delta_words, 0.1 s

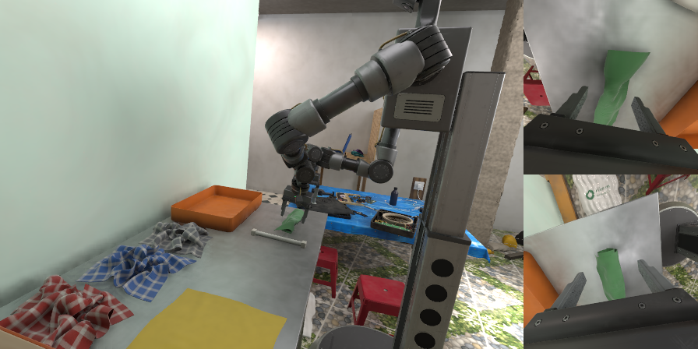R 218 362 1229, -7 100 2, 94 7 -34, 93. L 161 401 1081, -6 96 26, -93 -15 34, 78. Base. Camera 452, 2 21 98, 100 -8 0

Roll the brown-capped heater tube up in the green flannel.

R right 7 down 13 near 9 tipnear 1 tipright 3 open 3 L right 4 up 5 near 5 tipnear 4 tipright 2 open 5 B500500500
